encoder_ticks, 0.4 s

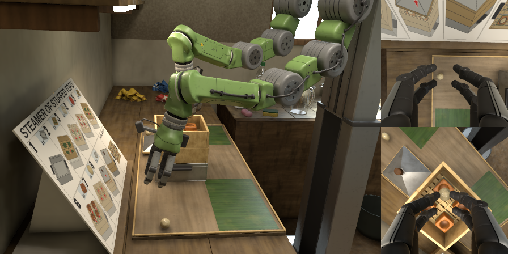R joints -31 24 39 46 104 163 0, 515 48 1014, -12 -12 -99, -71 70 0, 16, tips 18 -15 147, 18 17 147, -18 24 146, -18 -23 146. L joints 23 18 34 48 155 102 -145, 633 399 941, 30 0 -95, -1 -100 0, 31, tips 18 24 147, 18 -24 147, -18 -23 147, -18 23 147. Torso joints 810. Base. Camera 643 1201 1369, -11 -93 -34, -99 11 4
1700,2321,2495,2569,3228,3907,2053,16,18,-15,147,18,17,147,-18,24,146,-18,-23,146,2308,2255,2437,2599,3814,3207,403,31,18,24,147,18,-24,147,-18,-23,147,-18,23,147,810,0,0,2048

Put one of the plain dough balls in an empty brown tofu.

1703,2319,2446,2615,3270,3863,2093,1,19,-5,143,18,0,141,-18,24,146,-18,-23,146,2308,2259,2434,2596,3815,3204,403,32,19,24,147,18,-24,147,-18,-23,147,-18,23,147,810,0,0,2048
